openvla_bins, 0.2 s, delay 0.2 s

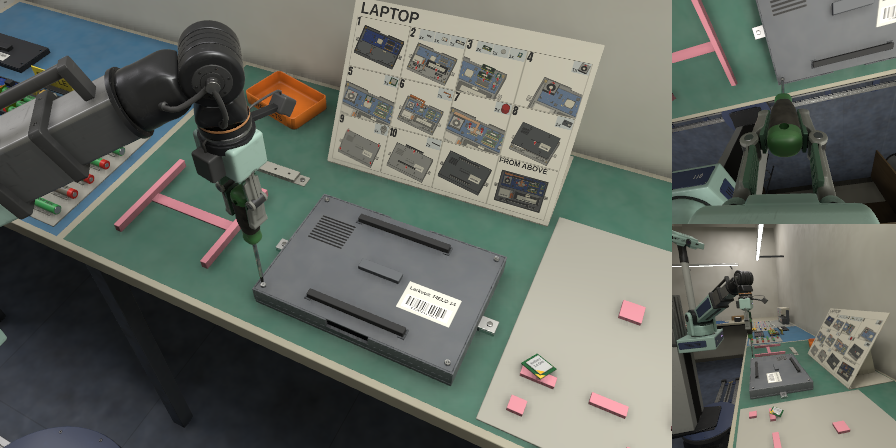R -122 -20 855, 6 67 74, 77 44 -46, 31. Base. Camera 820, -6 -67 -74

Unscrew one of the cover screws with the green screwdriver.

129 133 133 127 112 110 58 128 128 128
